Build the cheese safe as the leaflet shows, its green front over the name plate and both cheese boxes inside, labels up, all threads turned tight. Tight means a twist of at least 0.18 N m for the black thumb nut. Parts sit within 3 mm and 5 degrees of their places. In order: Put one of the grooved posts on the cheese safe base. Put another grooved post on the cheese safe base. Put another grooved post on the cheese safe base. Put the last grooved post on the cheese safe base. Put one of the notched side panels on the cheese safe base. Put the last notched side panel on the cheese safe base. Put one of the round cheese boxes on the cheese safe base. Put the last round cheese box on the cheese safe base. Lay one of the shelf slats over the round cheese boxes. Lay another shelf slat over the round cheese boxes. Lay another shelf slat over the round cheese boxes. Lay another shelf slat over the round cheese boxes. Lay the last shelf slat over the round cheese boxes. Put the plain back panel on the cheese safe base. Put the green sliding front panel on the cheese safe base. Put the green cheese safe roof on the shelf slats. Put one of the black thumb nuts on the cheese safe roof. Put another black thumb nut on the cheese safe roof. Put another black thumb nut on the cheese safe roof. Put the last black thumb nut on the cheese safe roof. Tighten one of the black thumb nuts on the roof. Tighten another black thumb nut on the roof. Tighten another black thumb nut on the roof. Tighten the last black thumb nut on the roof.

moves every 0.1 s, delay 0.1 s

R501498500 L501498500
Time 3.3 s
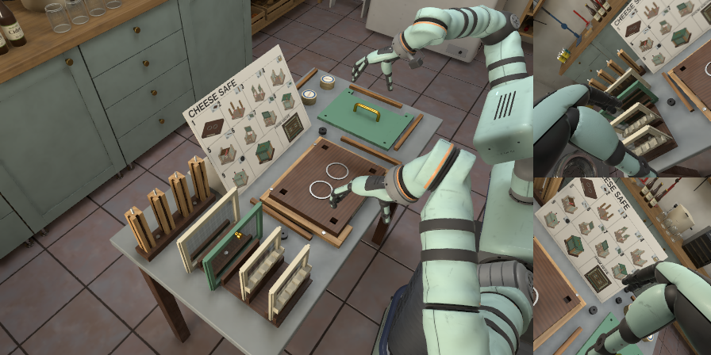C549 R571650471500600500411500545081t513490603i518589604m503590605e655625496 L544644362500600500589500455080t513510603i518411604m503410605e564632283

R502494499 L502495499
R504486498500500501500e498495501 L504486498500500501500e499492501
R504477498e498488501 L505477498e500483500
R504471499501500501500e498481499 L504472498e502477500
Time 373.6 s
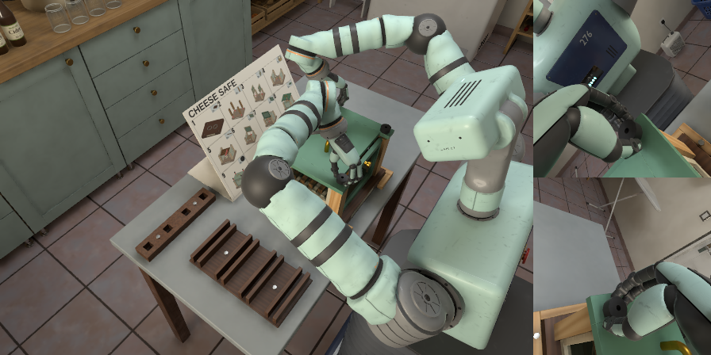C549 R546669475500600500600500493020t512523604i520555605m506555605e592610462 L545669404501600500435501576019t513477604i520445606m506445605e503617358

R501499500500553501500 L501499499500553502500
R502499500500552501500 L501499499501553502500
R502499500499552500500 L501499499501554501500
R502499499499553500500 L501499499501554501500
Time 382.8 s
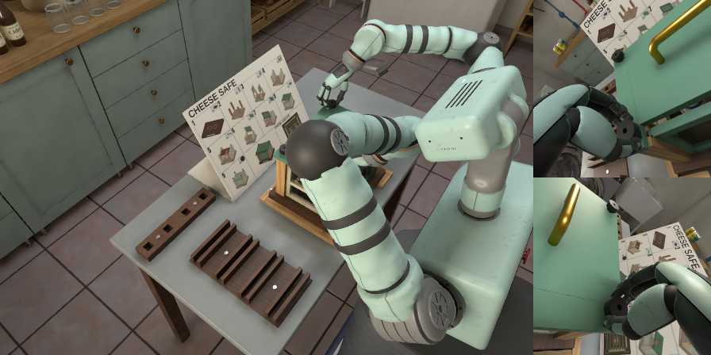C549 R547670476500600499407500464020t513524604i520556605m505557605e640630478 L545670404499600500595501467019t513476604i520444605m505443605e518593351

R501498499501502500500t500499500i500501500m500501500 L501498498500503499500t500501500i500499500m500499500
R501498498501502500500t500498500i500501500m500501500 L501498498501503499500t500501500i500499500m500499500
R501498498501498500500t500498500i500501500m500501500 L500498498501499500500t500502500i500498500m500498500
R501498499501477500500t500498500i500502500m500502500 L500498498500478500500t500502500i500498500m500498500
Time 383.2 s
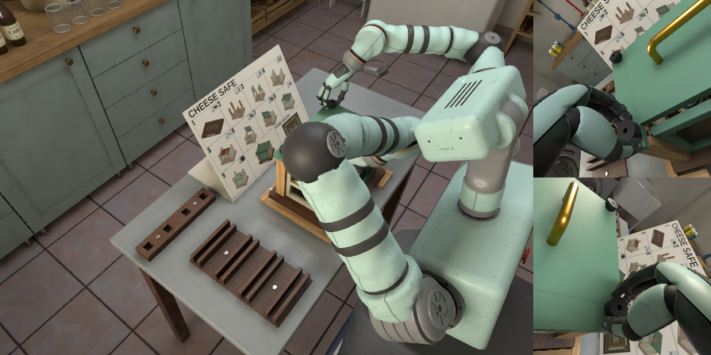C549 R547670476499600500406500466024t512522604i521558605m505559605e641630478 L545669404501600500594499465023t513477604i520442605m505441605e517594350

R500498500500455500500t500495500i500504500m500504500 L501498499500456500500t499505500i500495500m500496500
R499499500500445500500m500504500e458504505 L501499500500446500500t499505500i500495500m500497500
R499499499500443500500m500502500 L500500500499445500500i500497500
R498497498501443499500t500498500 L499499499499445500500
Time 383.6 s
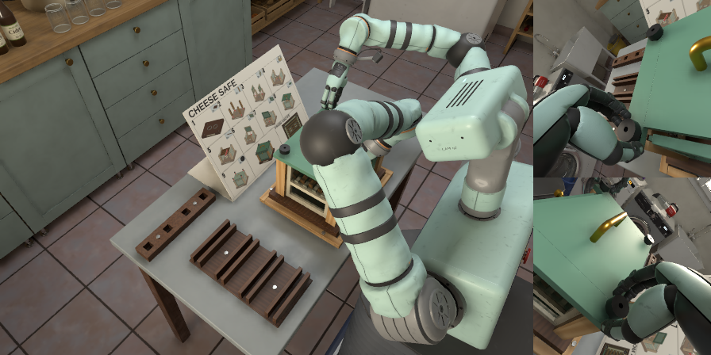C549 R547670476499600501447500415032t512518604i521562605m505563605e630632480 L545669404501600500596499529032t513482604i520437605m505438605e524595358

R498497497501443499500 L499499498500445500500i500501500
R499497496501443499500 L500499497500445500500t500501500
R499498496501443499500 L500499498500445500500
R499498497501443499500 L500499499500445500500
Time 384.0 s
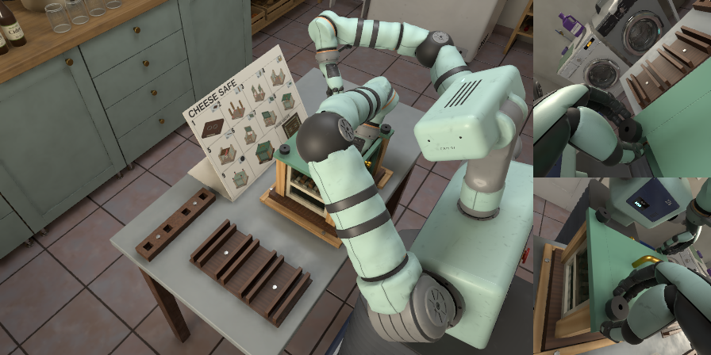C549 R547670476498600500530500405033t512517604i521562605m505563605e609629477 L545669404501600500541499591033t513483604i520437605m505437605e524602365

R500497497501443499500 L500499499500445500500
R500497497502444499500 L499499498500445500500
R501497498502443499500 L499499497500445500500
R502497498502442499500 L500500497500445500500
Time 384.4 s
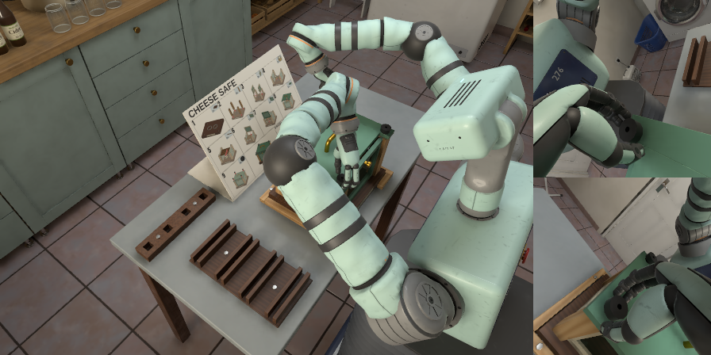C549 R546670476499600499592501461033t512517604i521562605m505563605e594617467 L545669404500600500458500591033t513484604i520438605m505437605e510613363

R502498498502443500500 L500500498500445500500
R502498498501443500500 L500499499500445499500
R501498499501443500500 L501498498501445499500
R501498499501444500500 L501498498501444500500
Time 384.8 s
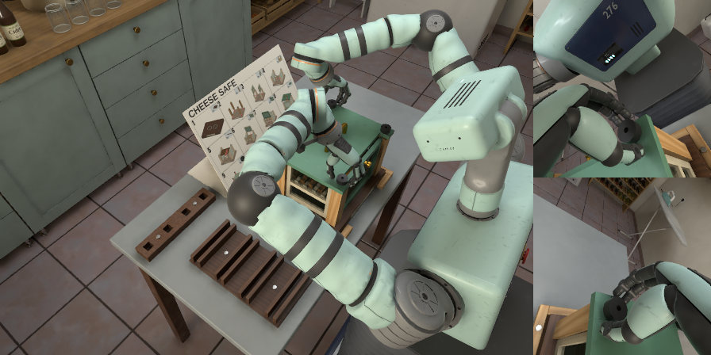C549 R546670475499600500593501536033t512517604i521562605m505563605e596608462 L544670404500600499408500539033t513484604i520438605m505437605e495621350

R501498498501444500500 L501499498501444500500
R501498498501444500500 L501499498501444500500
R502498499500448500500 L501498499502449500500
R502498499500468500500 L502497499502469500500
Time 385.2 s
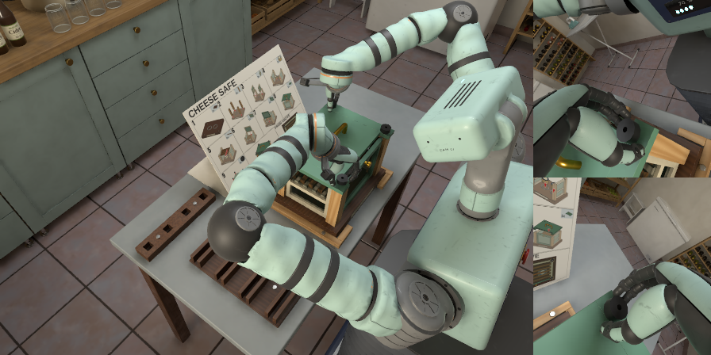C549 R546670475500600501523499597033t512517604i521562605m505563605e609604465 L544670403500600498415499447033t513484604i520438605m505437605e490617332

hold
L500499499501499500500
hold
L500499499501500500500
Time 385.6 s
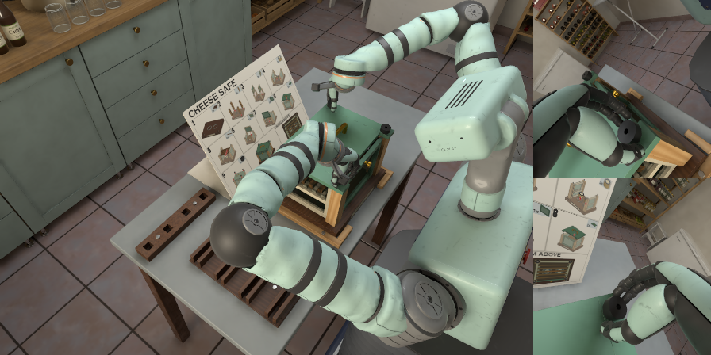C549 R546670475500600501505499600033t512517604i521562605m505563605e616605467 L545669404501600500426500433033t513484604i520438605m505437605e491612327

hold
hold
R501498500500501500500t501502500i499498500m500498500 L502498499500501501500t500498500i500502500m501503500
R501499500499502500500t501508500i499492500m500492500 L501499499500502501500t500492500i500508500m501508500
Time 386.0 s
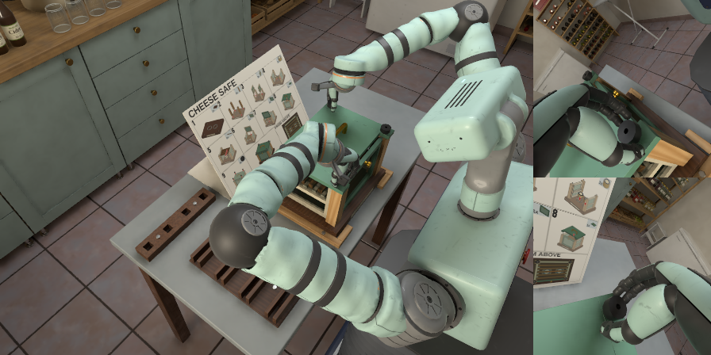C549 R547669475500600501506499600033t512517604i521562605m505563605e616605467 L545669403500600500426500433033t513484604i520438605m505437605e491612327

R501499499499503500500t500501500i500498500m500499500 L501499499500503500500t500499500i500502500m500501500
R501499499500503500500t500506499i500498499m500498499 L501499499500503500500t501494499i499503500m500502499
R500499499500503500500t500498500i500499500m500497500 L501499499500503500500t500501500i500503500m500501500
R500498499500506500500i500501500 L501499499500507500500t500501500i500505500m500500501
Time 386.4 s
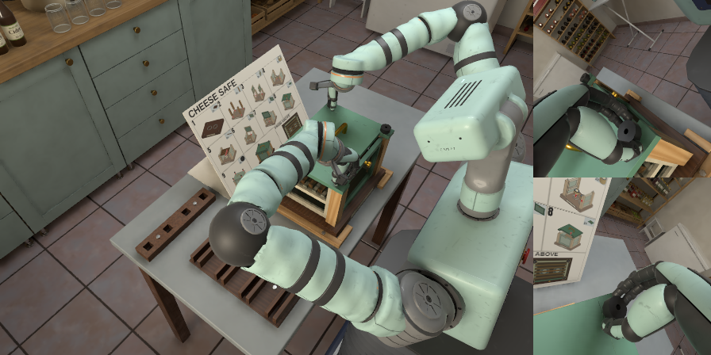C549 R547670475500600500510500600025t513521604i520558605m505559605e615605467 L545669404500600500423500436025t513479604i520442605m505441605e491612328

R501498499500525500500m500496501 L501499499500525501500i500501500m500499500
R501499499500545500500m500495500 L500499499499544501500t500495499i499502499m500502499
R499499499500553500500t500505500i500497500m500498499 L499499500499554499500t501489498i499504499m500506498
R499499500500555499500t501512498i499494499m500496498 L500499500500556499500t501486497i499506498m500507498
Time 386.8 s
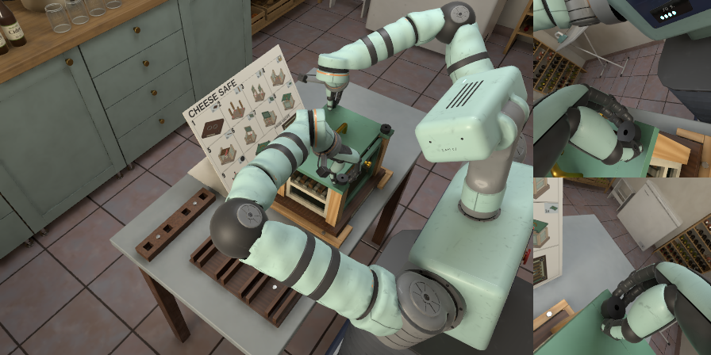C549 R547670475499600499553501584025t513519604i520559605m505554606e607604465 L545669403499600500402499478023t513479604i520445605m506442605e490618334

R500499500500555499500t501516496i499492498m500495497 L502499500500556500500t500487497i499507498
R501498499501555500500t503514496m500494497 L503499500500555500500t500487497m499506498
R502499500501555500500t503514497i499493499m500491497e481519503 L503499501499555501500i499507498m499507498
R501499500500555500500 L503499500499556501500
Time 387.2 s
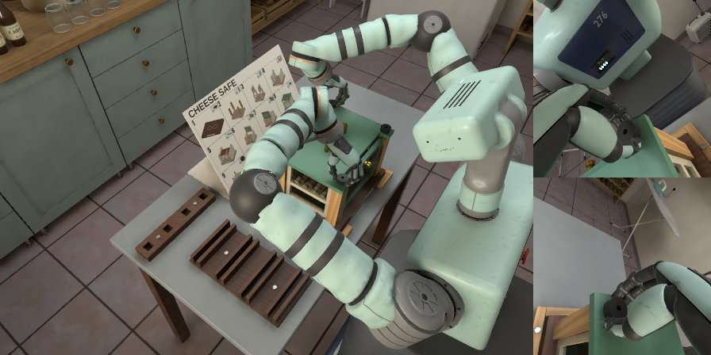C549 R546670475500600500599500517020t511523604i520556605m505555605e595608462 L544670404501600501419500558020t514477604i520445605m505444605e496621352

R502499500500555500500 L503499500500556501500t499487496
R502499500500555500500t503514496 L503499499500555501500
R502499499500555500500 L503499499500555501500
R502499499500555500500 L503499499500556501500
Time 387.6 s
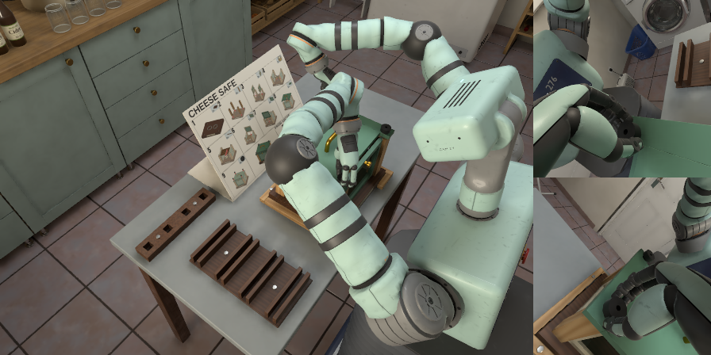C549 R546670476500600500579500438020t512523604i520555605m506555605e594616467 L545670404501600500490500599019t515477604i520445605m505445605e511613364

R503499500499556500500 L503499498500556502500
R503499500499556501500 L502499498500556502500
R502499499500556501500 L502499497500556501500t496486496m500505498
R502499498500556501500 L502499497500556500500
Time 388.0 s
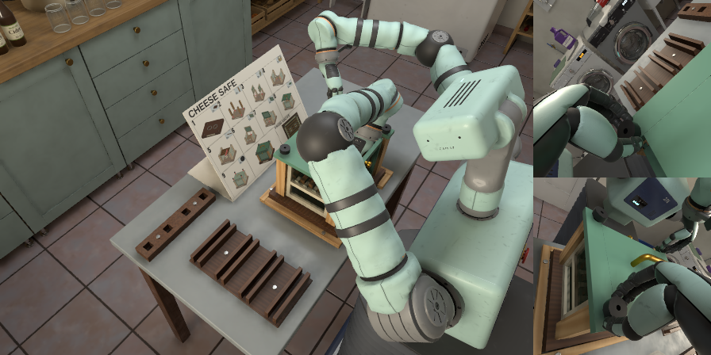C549 R547670476500600500507500400020t512523604i520555605m506555605e609628477 L545670404500600500567500574019t515477604i520445605m505444605e524602365

R502499498500556501500 L501499497500556500500
R501499499499556501500 L501499496501556500500
R501499499499556501500 L500499496501556500500
R501499498500552501500t504514496i499493498m499492497 L500499496500552500500
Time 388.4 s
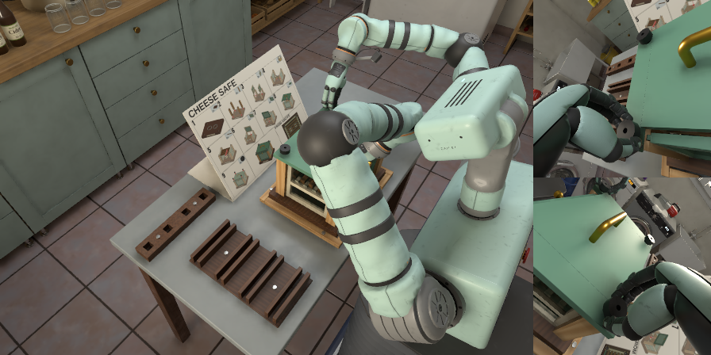C549 R547670476500600500430501428020t512523604i520556605m506555605e629632480 L546670404500600500600500498019t514476604i520445605m505443605e523595357

R501499498500532501500 L500499496500532500500
L500499497501512500500t497488497i499508498m500507498
R501499498500502501500
hold
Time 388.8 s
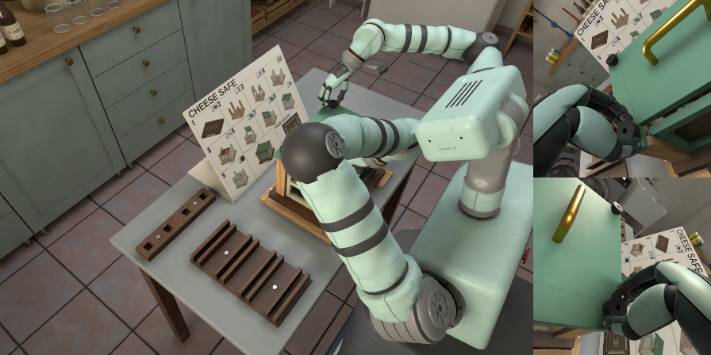C549 R547670476500600500408500460020t513523604i520556605m505554605e639630479 L546670404500600500591500459019t513476604i520445605m505443605e517594350

hold
R500498498500501500500t501510497i500494498m500495498 L500498497500500500500t499491497i499506499m500506498
R500498498501503499500t500504499i500498499m500498499 L499498496500501500500t500497499i500502499m500502499
R501498498501503499500t500499500i500501500m500501500 L499499496500502500500t500501500i500499500m500499500
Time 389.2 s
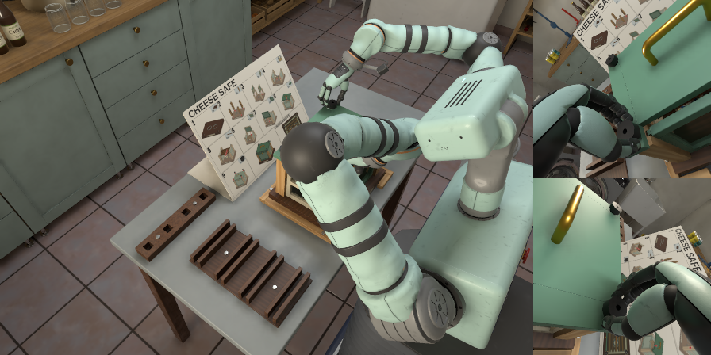C549 R547670476500600499408500462020t513522604i520555605m505554605e640630478 L545670404500600499591500459020t512476604i520445605m505443605e517594350

R501498498501498500500i499502500m500501500 L499499497501499500500t500501500
R500498498500478500500t501498500i499502500m500502500 L500498498501478500500t499502500i500498500m500498500
R500499499500456499500t501498500i500502500m500502500 L500499498500455500500t499502500i500498500m500497500
R500499500500445500500t500494500i500505500m500506500 L500499500500445500500t499505500i499496500m500495500
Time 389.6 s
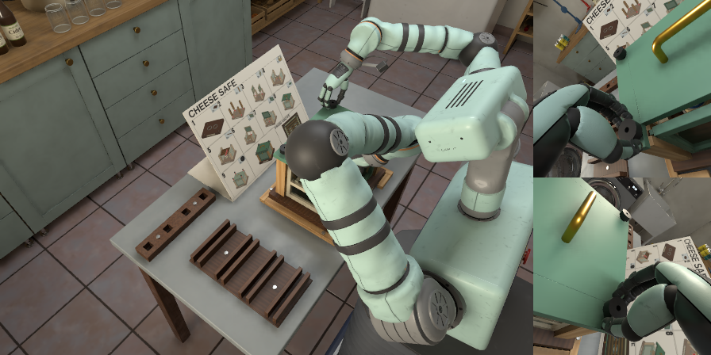C549 R547670476501600501418501443025t513520604i519558605m505557605e638631479 L545669403500600500598500480025t513479604i521442605m505441605e518594351

R500499500500443500500t500496500m500507499 L500499500500443500500t500505500i499496500m500497500
R499498498500444500500i500503500m500505500 L500499499500443501500
R498498497500444499500t500499500m501502500 L500499498500444501500
R499498497501443499500m501499500 L500499498501445500500
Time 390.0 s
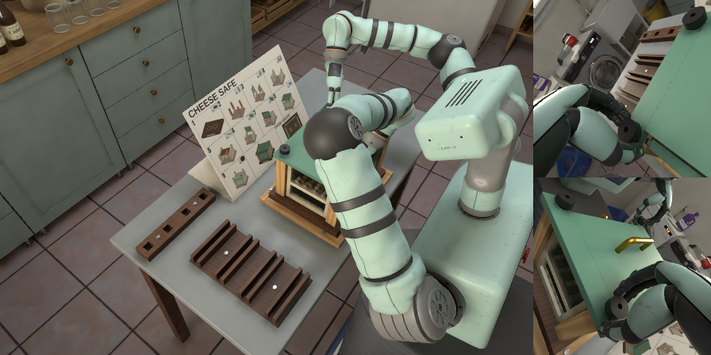C549 R547670476500600500490500401034t513516604i519562605m505564605e618632480 L545670404500600499578500562033t512483604i520438605m505437605e526597362

R499497497501443500500 L499499498501444500500
R499497497501444500500m500499500 L499499498500444500500e473528505
R500498498502444499500 L500499499500444500500
R501498498502443499500 L500500498500444500500
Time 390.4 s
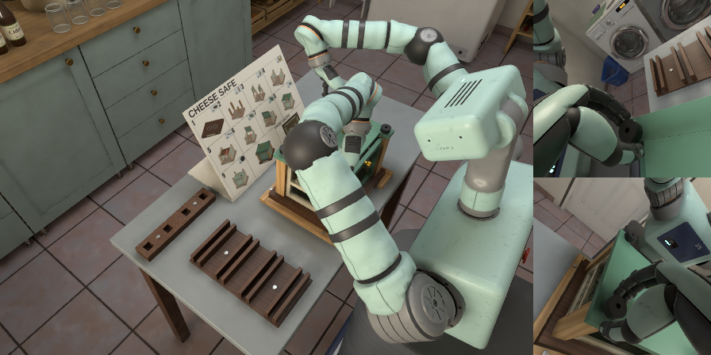C549 R546670476499600499568500427034t513516604i519563605m506563605e599623472 L545669404500600500504500600033t512484604i520437605m505437605e518607365

R501498498501443499500 L499500497500444500500
R502498498501443499500 L499499498500444500500
R502497499502443500500 L500499498501444500500
R502498499501443500500 L501499498501443500500e468512463
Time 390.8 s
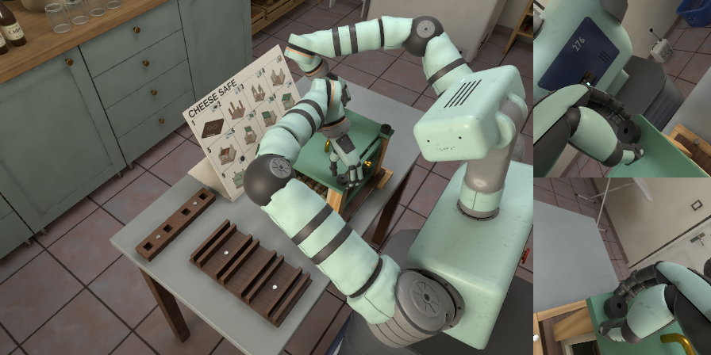C549 R546670475500600499600500504034t513516604i519563605m506562605e593612463 L544670404499600499427500568033t512484604i520437605m505437605e502619359

R502498499501444500500 L501499498501443500500
R501498499501444500500 L500498498501443500500
R501498498500444500500 L500498498502444499500
R501498498500444500500 L501499499502444500500
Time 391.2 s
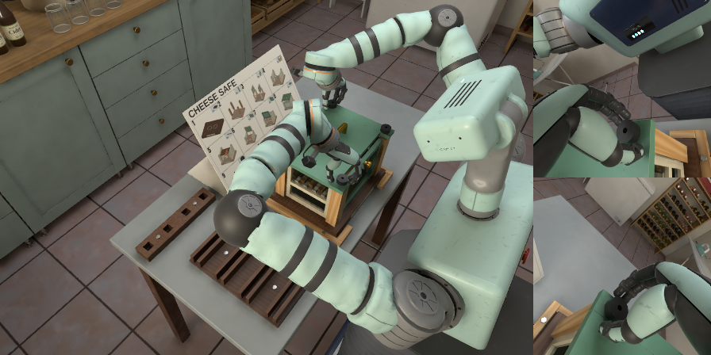C549 R546670475500600500561500579034t513516604i519563605m506562605e601605463 L544670403499600498401499488034t512484604i520437605m505437605e490621341

R501498499500449500500 L502498499502447500500
R502499499500469500500 L503497499502468499500
L502498499502489499500
R500499501499499500500
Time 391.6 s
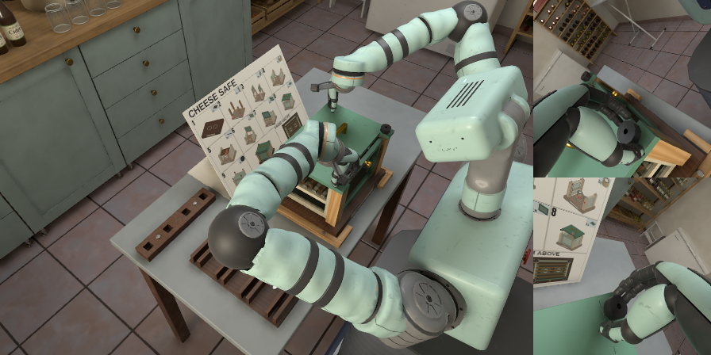C549 R547670475500600501505499600034t513516604i519563605m506562605e615605467 L545669403500600499426500433034t512484604i520437605m505437605e490614328

hold
hold
R502498498500502501500t500502500i501498500m500497500 L502498499500503501500t500497500i500503500m500503500
R502498498500503502500t500508500i501492500m500492500 L503498499500504501500t500491500i500508500m500508500
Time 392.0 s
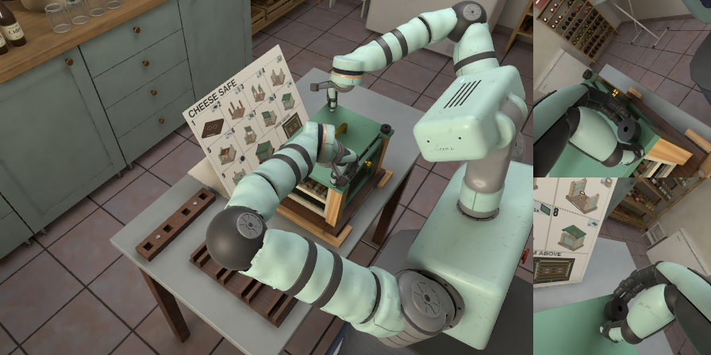C549 R546670475501600500505500600034t513516604i519563605m506562605e616605467 L544670403500600500426500433033t512484604i520437605m505437605e490613327

R501498499500503501500t500502500i500498500m500499500 L502499500500503501500t500498500i500502500m500501500
R500499500500503500500t500506499i499498499m500498499 L501499499500503501500t501493499i500503499m500503499
R500499499500503500500t500512497i499495499m500494498 L500499499500503500500t500501500i500504500m500501500
R501498499500506500500t501516496i499492499m499492498 L500499499500506500500m500500501
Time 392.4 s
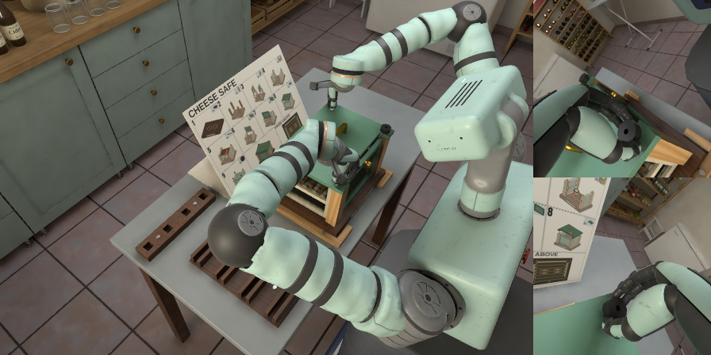C549 R547670475499600500510500600025t513521604i520558605m506558605e615605467 L545669404499600500422499437024t513478604i520442605m505442605e490614328

R501498499500525500500 L501499499500524500500t500499500i500499500m500501500
R500499500500545500500i499493498m500494498 L500500499500543500500t501493499i500501499m500503499
R499499500500554500500t502514496i499492498m500495498 L499500500500551500500t501487497i499503498m500506497
R500499500500555500500 L501499501500553500500t501486496i499505498m500507497
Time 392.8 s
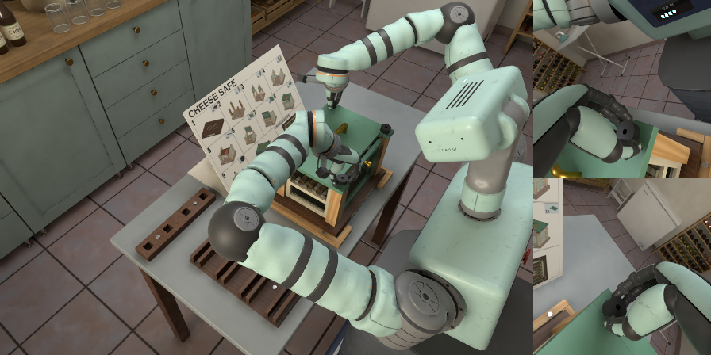C549 R547670475499600500545501589020t512523604i520556605m505555604e607604465 L545670403499600500406499467022t513478604i520443605m505442605e489620334

R501499500500555500500 L502499501499553500500i499506499
R501499500500556500500 L503498500499553500500t499487496i500507499m500508498
R501499500500556500500e481520503 L503498500499553501500
R501499500500555500500 L503499500500553501500
